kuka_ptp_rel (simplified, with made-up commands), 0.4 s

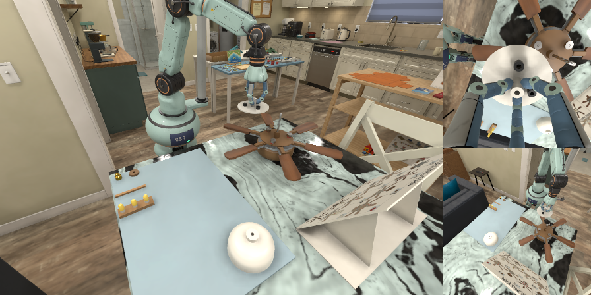R joints -31 11 96 -4 66 32, 398 235 248, 0 1 -100, 100 0 0, 16, tips 0 -16 145, 14 8 146, -14 8 145. Torso joints 282. Base. Camera 1042 -300 574, -71 41 -57, 50 86 0

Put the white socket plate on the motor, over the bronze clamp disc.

PTP_REL {A1 -1.10, A2 5.55, A3 -8.13, A4 0.11, A5 2.06, A6 -0.80}
GRIP(1.0)
